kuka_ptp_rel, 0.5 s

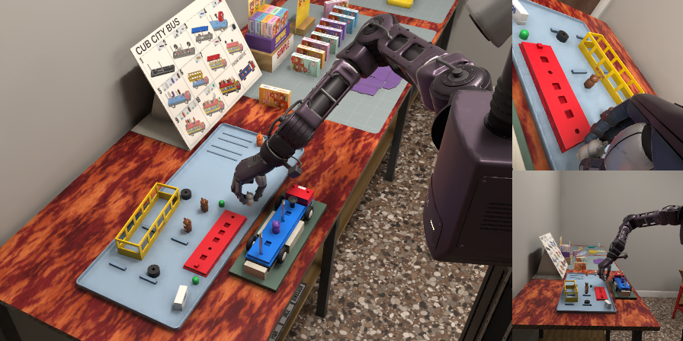R joints 68 73 -106 112 27 -36 66, 438 -283 62, 0 0 -100, 99 16 0, 12, tips 12 27 105, 20 52 106, 6 51 105, -8 34 52, -18 33 47. Torso joints 704. Base. Camera 332 675 987, 7 -75 -66, -100 -10 0

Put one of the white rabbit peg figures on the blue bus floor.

PTP_REL {A1 2.95, A2 -6.10, A3 1.83, A4 20.39, A5 -3.19, A6 -24.40, A7 12.87}
GRIP(0.0)
SET_thumb({thumb_x 0.7, thumb_y 1.8, thumb_z -1.0})
SET_index({index_x -0.2, index_y -0.9, index_z -0.1})
SET_ring({ring_x -0.9, ring_y 1.7, ring_z -3.3})
SET_little({little_x -0.1, little_y 1.1, little_z -0.6})
